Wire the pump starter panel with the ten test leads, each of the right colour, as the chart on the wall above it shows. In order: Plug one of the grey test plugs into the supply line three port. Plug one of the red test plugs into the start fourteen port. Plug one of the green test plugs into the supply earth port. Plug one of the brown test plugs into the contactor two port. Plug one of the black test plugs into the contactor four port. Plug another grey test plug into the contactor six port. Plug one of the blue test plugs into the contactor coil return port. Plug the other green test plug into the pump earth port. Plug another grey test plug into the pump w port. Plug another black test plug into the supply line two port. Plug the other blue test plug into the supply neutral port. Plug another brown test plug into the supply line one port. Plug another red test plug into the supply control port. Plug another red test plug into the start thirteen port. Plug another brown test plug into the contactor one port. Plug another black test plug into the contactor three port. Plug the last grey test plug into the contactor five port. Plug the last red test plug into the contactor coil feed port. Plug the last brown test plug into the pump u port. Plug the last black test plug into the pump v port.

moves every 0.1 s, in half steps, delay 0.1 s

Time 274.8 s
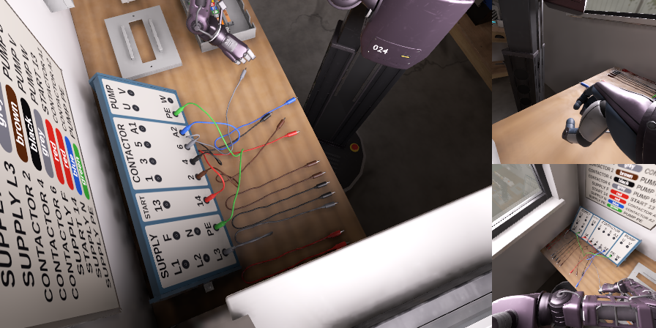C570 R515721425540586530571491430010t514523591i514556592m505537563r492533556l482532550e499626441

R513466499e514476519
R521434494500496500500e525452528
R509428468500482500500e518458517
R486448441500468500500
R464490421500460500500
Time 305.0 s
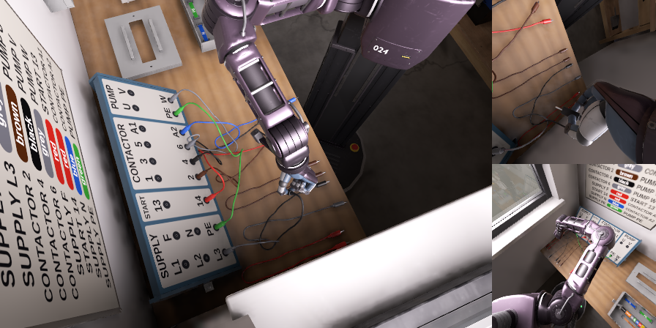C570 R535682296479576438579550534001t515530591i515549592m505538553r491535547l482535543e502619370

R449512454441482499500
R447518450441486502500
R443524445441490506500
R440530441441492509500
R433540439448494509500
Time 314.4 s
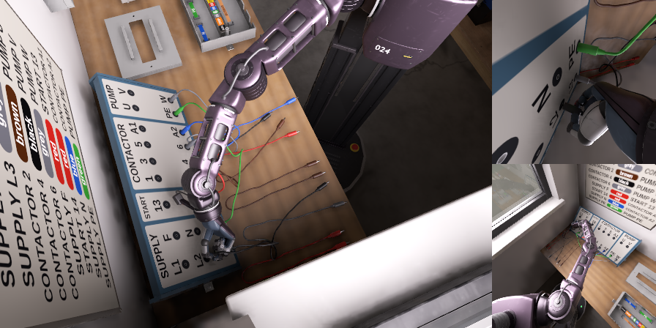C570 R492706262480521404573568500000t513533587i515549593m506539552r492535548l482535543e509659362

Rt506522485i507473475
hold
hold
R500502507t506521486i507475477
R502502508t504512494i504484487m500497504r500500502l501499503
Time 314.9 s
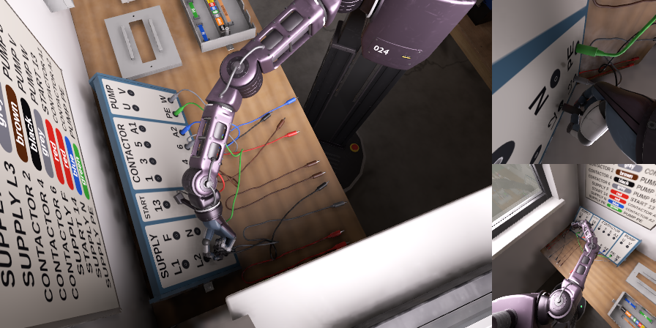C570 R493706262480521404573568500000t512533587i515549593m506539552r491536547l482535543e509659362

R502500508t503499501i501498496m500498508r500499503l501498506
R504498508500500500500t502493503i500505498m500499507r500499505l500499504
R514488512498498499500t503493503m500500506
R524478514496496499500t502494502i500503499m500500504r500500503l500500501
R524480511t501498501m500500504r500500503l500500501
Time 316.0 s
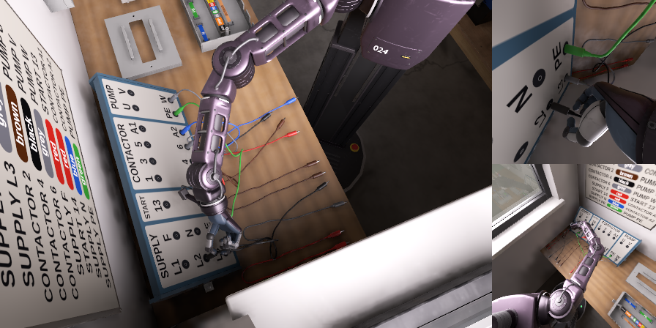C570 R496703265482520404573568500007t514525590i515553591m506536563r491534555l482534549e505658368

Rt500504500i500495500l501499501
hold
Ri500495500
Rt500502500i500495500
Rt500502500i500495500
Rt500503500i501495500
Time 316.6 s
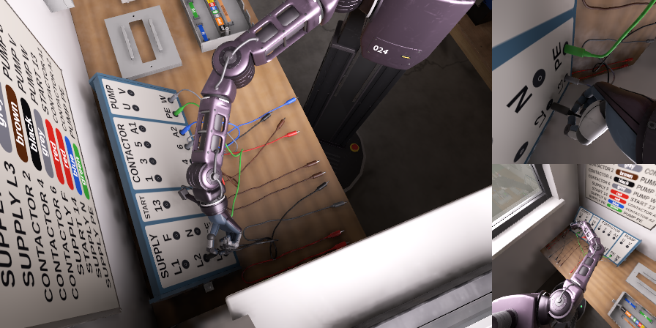C570 R496703265482520404573568500000t514529590i515547592m506536563r491533556l482533550e505658368

Rt500500499i500499499
Rt502511494i503489493m500500498r500501498l500500499
Rt504522486i505480484m500500497r500500497l500500498
Rt505527479i507476477
R498502499i506477478m500500497r500500498l501500498
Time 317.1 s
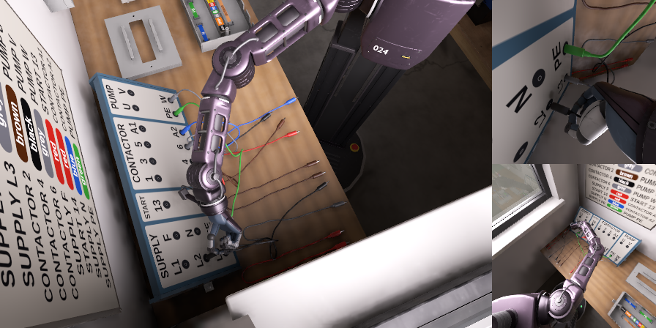C570 R496703265482520404573568500000t515531590i516544591m506536560r491534554l482533549e505658368

R491506496503502499500t505525480r500500498l501501498
R483510496504504501500m500500497r500500498
R479514496t505524481i506476479r500500498l500500498
R474518495503504502500m500500497r500500498l500500498
R473520494
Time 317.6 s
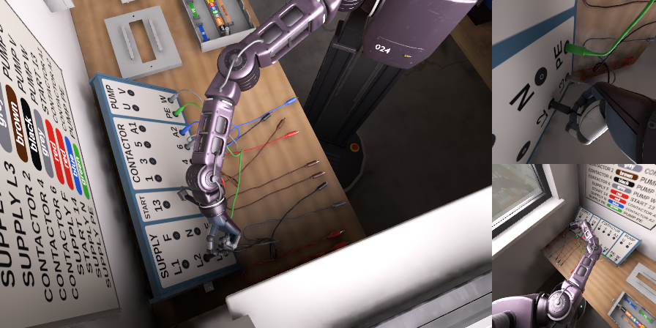C570 R495703264481521404573568501000t514533588i516545591m506537556r492534551l482533545e507658364

R469520492t505523482m500500498r500501498l500501498
R467520495
R471522500t505519487i506476477m500501498r500501498
R468520505t506521484i506477479l500501499
R476514508t508521484r500501499
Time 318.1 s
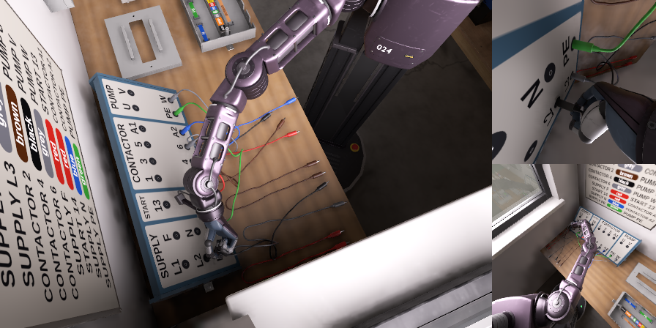C570 R494704262481522404573568501000t511539586i517539589m506537552r492535548l482534544e511659360

R495508516t509520485i505480481r500501499
R501504520500500500500
R501504517t510519485r500501499
Rt510519484i505482479
Ri505482478
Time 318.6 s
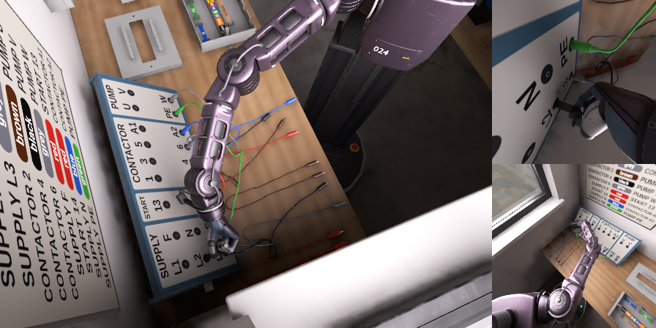C570 R494704262481522404574568500000t510545587i517535589m506538552r492536547l482535543e507658364

Rt510518483
Ri505483479
R495502516t508509490i503490487m500500503r500499501l500500501
R496502517t504492500i500506498m500498506r500498505l501498505
R496500517t504480504i498519502m499499509l500498504
R499500516t503480505i498520502m499500508r500499504l500498505
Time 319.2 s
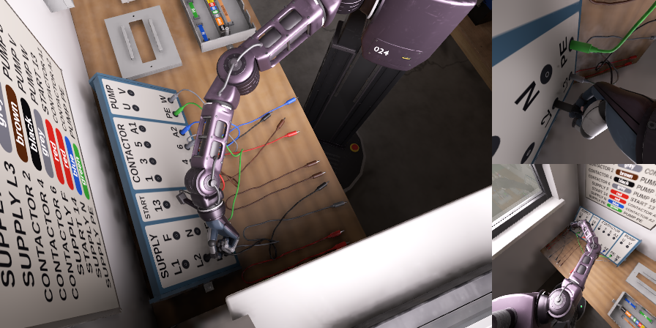C570 R494704262481521404573568500000t509542587i517538589m506536555r492534550l482534546e507658364

Rt504482505i497519502m499501507
R503500509t503492501i498511500m500501506r500500502
R509494508i499502500m500500502l501500501
R516486515t501500499i500498500m500500499r500500502
R533470534i500496500
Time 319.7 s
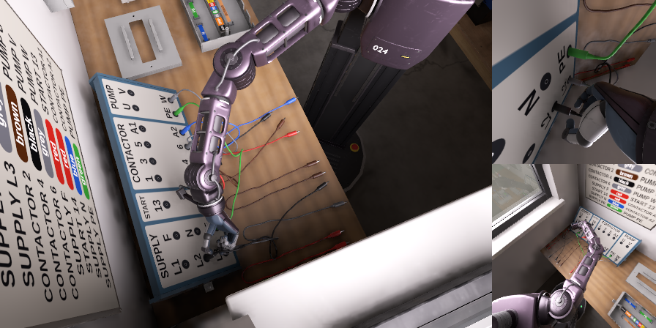C570 R494704265480522404573568501012t515523591i514559592m505537564r492534553l482532549e506658367

R548454551r500500502
R558454572499502497500
R560466587501504488500i500499500
R553482595503510473500
R545492595504516457500
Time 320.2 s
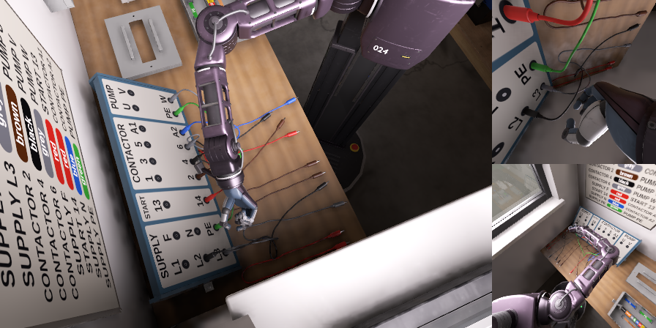C570 R507695283479524405578562498010t514523591i514556592m505536562r492534556l482532550e494645386

R538502592508518448500
R533506589509518443500
R530510585512516446500
R529512584514514447500
R528512585518512447500
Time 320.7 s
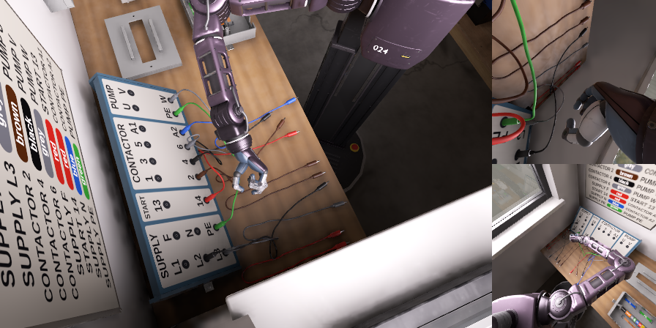C570 R514697305480542412597522488010t514523590i514556592m505536562r492534556l482532550e491647406

R526512587521512447500
R528512585524510449500
R526514584528510451500
R526514584532510452500
R526514584534510455500
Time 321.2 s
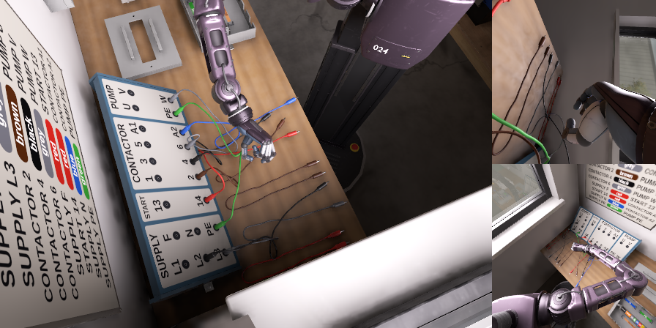C570 R520701325493563423597486480010t514523590i514556592m505536562r492534556l482532550e492645419

R527516583538510458500
R527516583541510460500
R526516580543512464500
R526516580546512466500
R527516578547514469500
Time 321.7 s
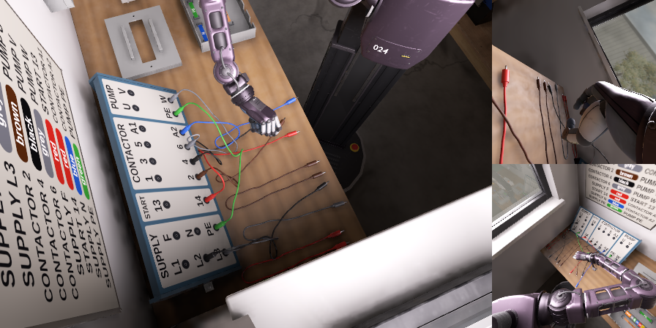C570 R527706347512585448585464461010t514523590i514556592m505536562r492534556l482532550e493638429

R526518577549516470500
R527520575548518472500
R525520574549518473500
R526520573550520475500e507486514
R527522571551522477500
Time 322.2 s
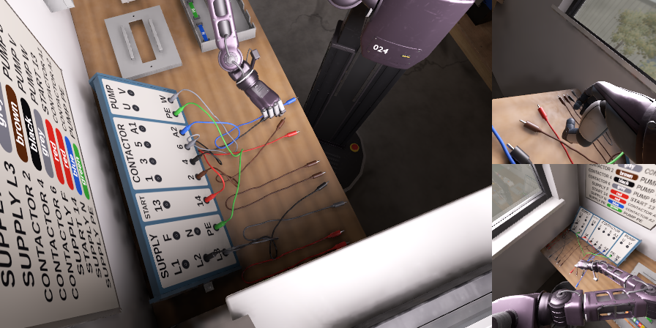C570 R533711368530594483568467435010t514523590i514556592m505536562r492534556l482532550e495632434

R527524568549526477500
R524528566549526480500
R522536558542524484500
R520542547532518488500
R513530528520512492500
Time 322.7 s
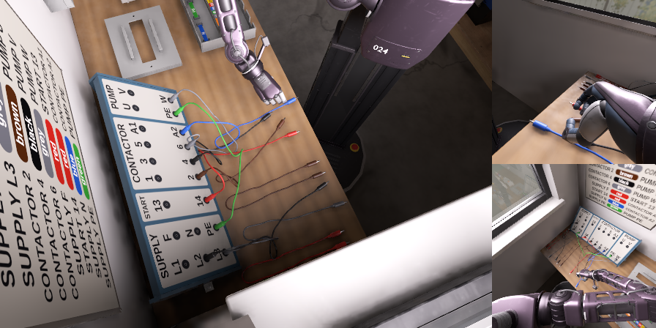C570 R540718385545588511547487413010t514523590i514556592m505536562r492534556l482532550e496629436

hold
hold
R501500498
hold
hold
R526526505500494500500
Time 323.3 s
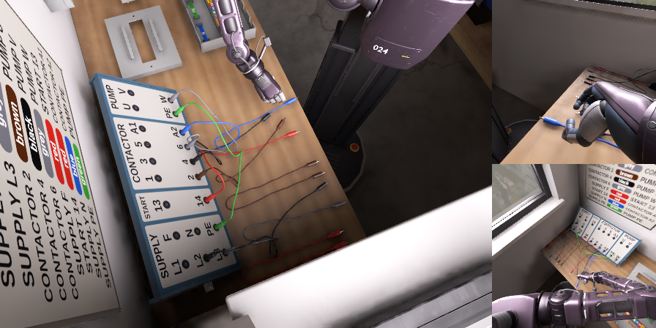C570 R541721388548586515544491411010t514523590i514556592m505536562r492534556l482532550e495631435

R548550510500488500500
R554564512500488500500
R541558508
R526550505
R512538503502498501500
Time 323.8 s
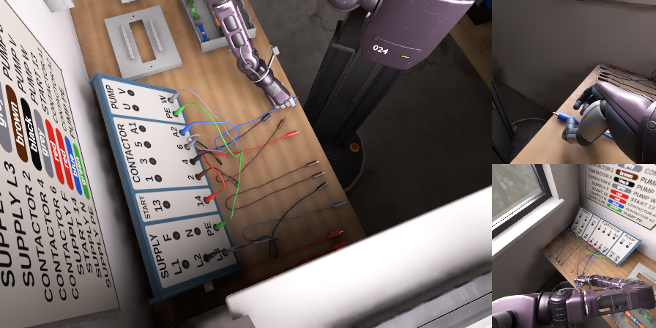C570 R550733390547586518550491414010t514523590i514556592m505536562r492534556l482532550e494642430

R506522502
hold
hold
Rt500504500i501495500
hold
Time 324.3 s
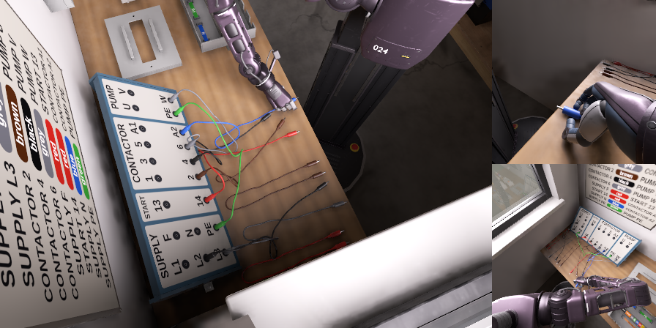C570 R551737391547586519550492414010t514523590i514555592m505536562r492534556l482532550e494647428

Rt500504500i500495500
Ri500495500
Ri500495500
Rt500498499i500499499
Rt501508495i502491494m500500499r500500499l500501499
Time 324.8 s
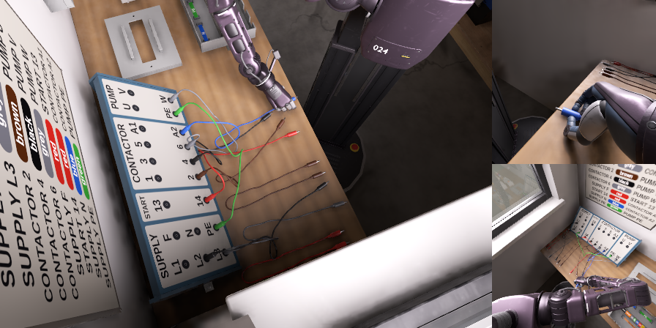C570 R551737391547586519550492414003t514527591i515549593m505536562r492534556l482532550e494647428

Rt503518489i504483487m500500497r500500497l500500498
Rt504523485i505479484
Rm500500497l501500498
Rt503524485i505479484m500500497r500500498l501501498
Rt503522486i505480485r500500498
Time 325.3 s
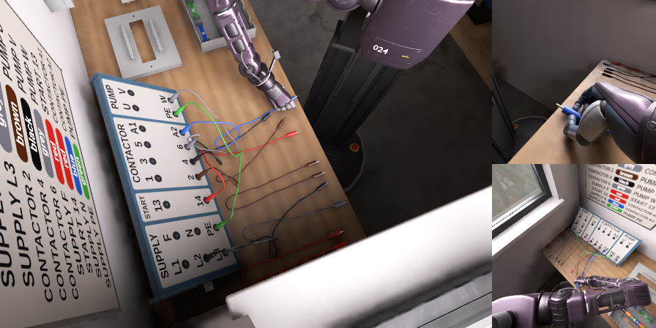C570 R551737391547586519550492414001t516529589i515548591m505536558r492534552l483533547e494647428

Rt502517490i504483489m500500497r500500498l500500498
Rt501513493i503486492r500500498l500500498
Rm500500498r500500498
Rm500500498r500500498l500500498
R499502497
hold
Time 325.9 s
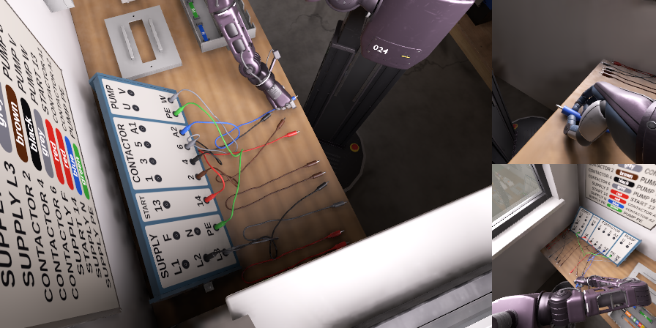C570 R551737391547586519550492414001t515528590i515548592m505537554r492534549l482533544e494647428

Rm500501499r499501499l500501499
Rt501516491i503484490
Rt502518489i504483488
Rt502520487i504481485r500501499l500501500
Rt503522485i505479483
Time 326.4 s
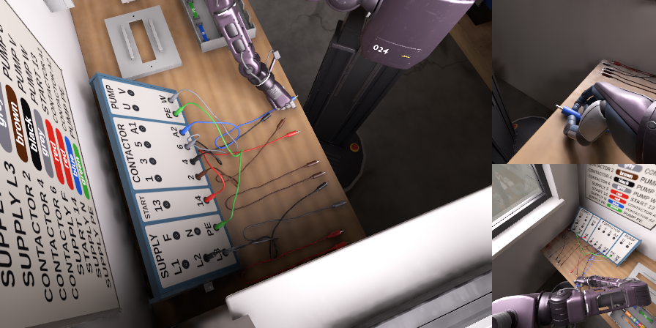C570 R551737391547586519550491414002t515528590i516548592m505537553r491535548l482534543e494647428

R501482496t503523484i506478482r500501499
R499454494i505478482
R496424488503508495500t502521486i505480484r500501499
R493408481508518484500t501517490i504483488m500501499
R488408471515528474500t502519488i505481486
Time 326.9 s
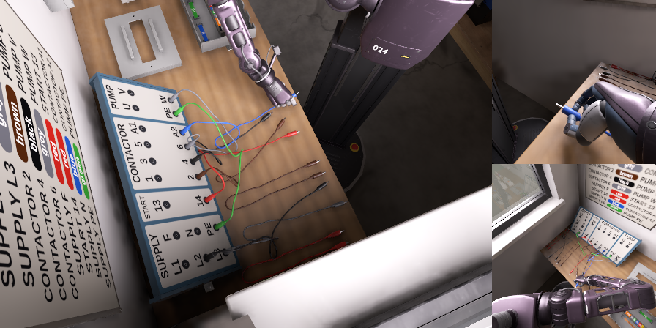C570 R550729390548586519549492413001t515529590i515548591m505537553r492536547l482535543e494640431

R484416463520534466500t502521486i505480484
R482428459522538459500t503523484i506478482
R479438455521540457500m500499501
R479446455521538457500
R482454455520536456500
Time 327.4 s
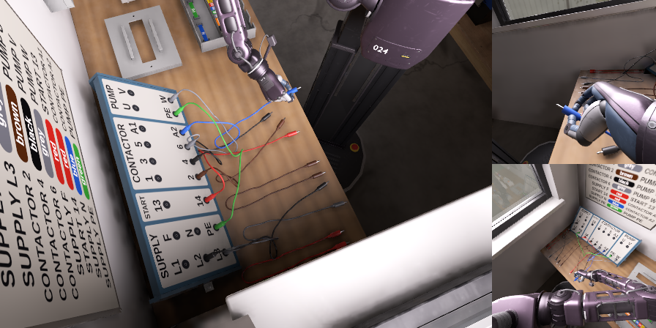C570 R547708381575565513520497402001t515529590i515548592m505538552r492536547l482535543e496630435

R482460452521536454500
R482464452519536453500
R482468452519536453500
R482472452519534453500
R482474452519532450500
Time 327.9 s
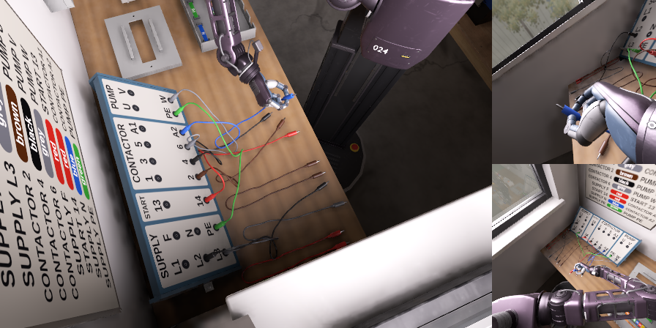C570 R542697369595530495491513401001t515529590i515548592m505537553r492536547l482535543e495631434

R483476450519530450500
R483478450519530450500
R484480448519530450500
R484482448520528448500
R485484447521526447500
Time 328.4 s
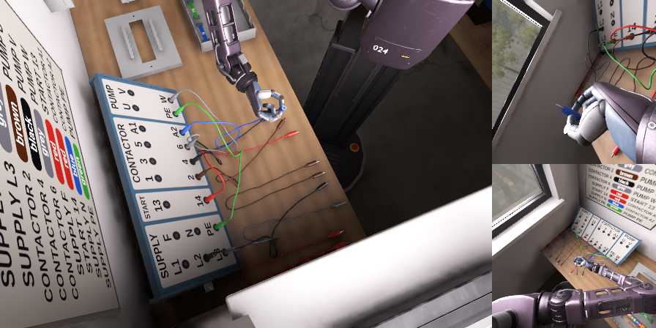C570 R537690356595491471476536410001t515529590i515548592m505537553r492536547l482535543e494637431

R485486447521524447500
R485486447520524448500
R485486447523522448500
R485488447523520448500
R485490447525520447500
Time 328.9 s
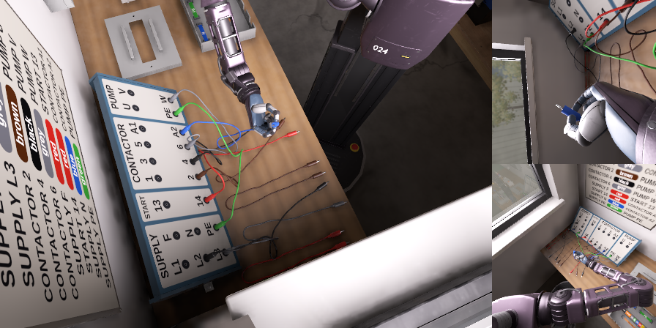C570 R532685342575458448481562424001t515529590i515548592m505537553r492536547l482535543e493643427

R485490447525520447500
R483490446527518448500
R484492444527518448500
R483492443529518449500t504525483i506476481
R483494443530516448500e495504478
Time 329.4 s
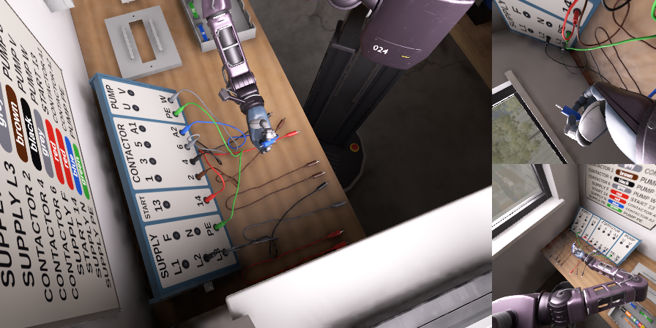C570 R526683326538445426506582443001t515529590i515548592m505537553r492536547l482535543e493648422

R478494442531516449500
R476496441532516452500
R476500441534516453500
R475500440535516451500
R470504440536514452500
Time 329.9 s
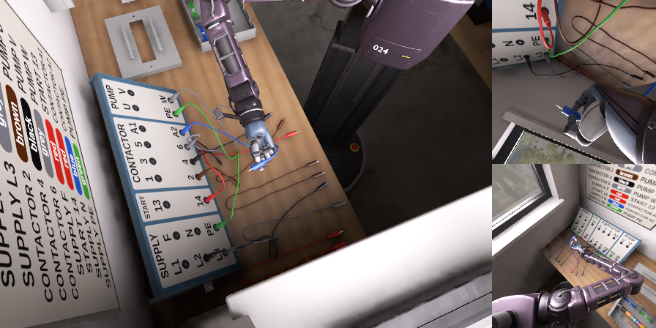C570 R519682311505459409537585463001t515530590i515548592m505537553r492536547l482535543e492649415

R467506437536514452500
R462514434538514453500
R458518434539516456500
R447526431535514461500
R437536432529512471500
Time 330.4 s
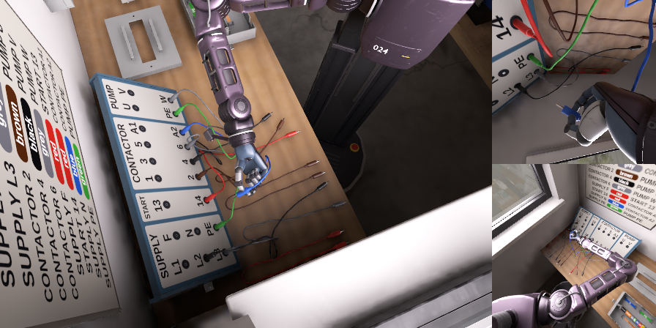C570 R509687295483491402565574482001t515530590i515548592m505537553r492536547l482535543e491643399

R432550436519508482500
R432556443508504491500
R439558458e523570458
R451550472e524568471
R467534488e518546483
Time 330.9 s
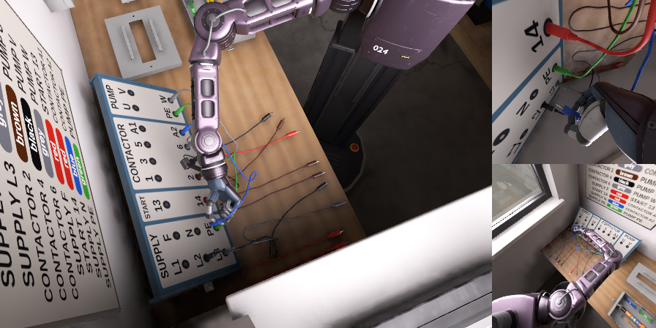C570 R494698281479505402574567488001t515530590i515548592m505537553r492536547l482535543e495652387

Re507518493
R499502502
hold
hold
hold
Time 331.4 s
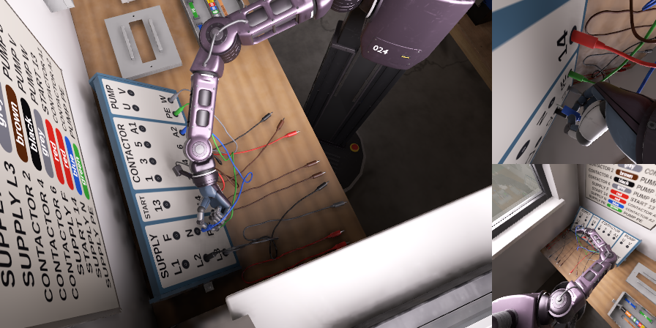C570 R489703280479504402573567487001t515530590i515548592m505537553r492536547l482535543e497658385

hold
R503498502
R503496502
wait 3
R502500501
R500502500501500498500
R498506499502500497500
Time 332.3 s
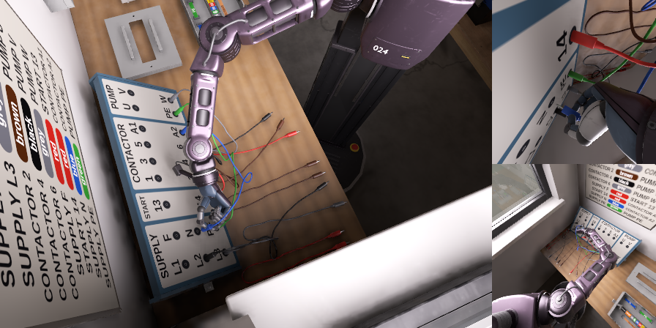C570 R489703280479504402573567487001t515530590i515548592m505537553r492536547l482535543e497657385

R497506498e507516497
R497504498
R497502501
R499500502
R500502500
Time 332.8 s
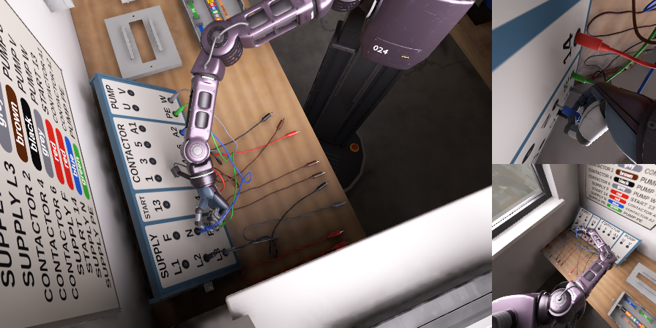C570 R488704279479506402574566488001t515530590i515548592m505537553r492536547l482535543e498660384

R498502499
R497504498
R502500501
hold
R507496500
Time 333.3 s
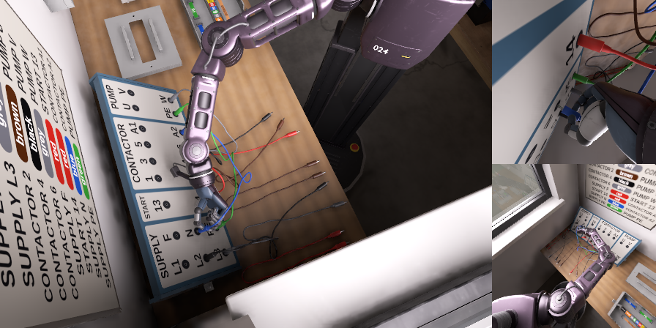C570 R487705280479506403574566488001t515530590i515548592m505537553r492536547l482535543e498660384

hold
hold
hold
hold
hold
hold
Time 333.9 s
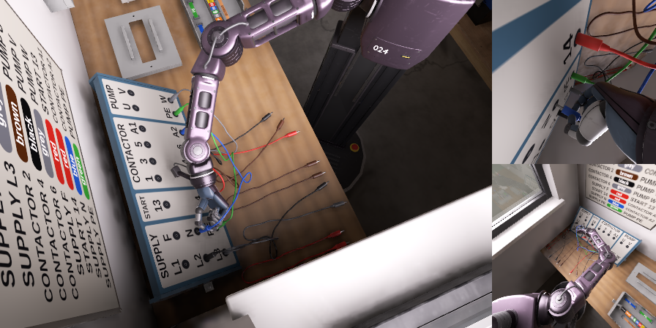C570 R488704279479506402574566488000t515530590i515548592m505537553r492536547l482535543e498660384

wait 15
R502500501503502499500
R501500503506506499500
R501500506508508498500
R502502504508506498500
R502502504506504499500
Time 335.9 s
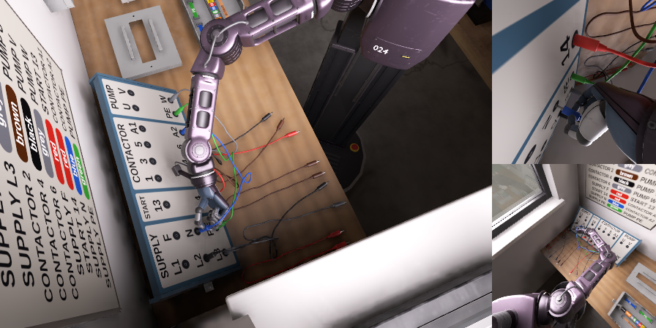C570 R488705280476509403574566487001t515530590i515548592m505537553r492536547l482535543e497658384

Rt504525481i506475479
hold
hold
hold
hold
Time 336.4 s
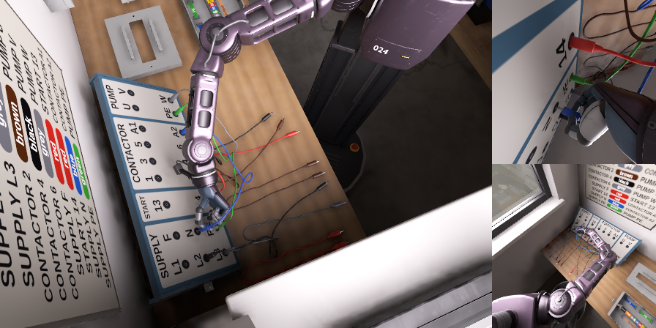C570 R488705280474511404574566488001t514530591i515548592m505537553r492536547l482535543e497657384

hold
hold
hold
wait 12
R502498501
hold
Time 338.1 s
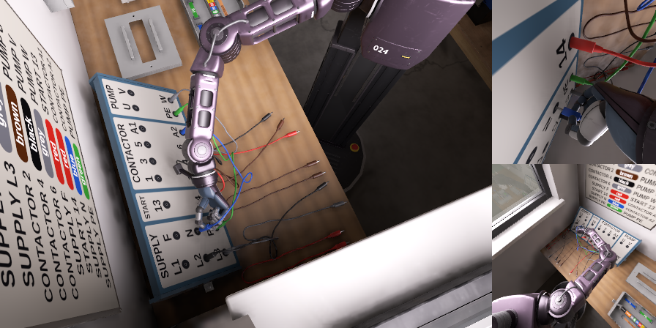C570 R487705280474511404574566488001t513530591i515548592m505537553r492536547l482535543e497657384

hold
Rt504522485i505477483m500501499
Rt504520487i505479485
Rt503517490i504482488
Ri504482488
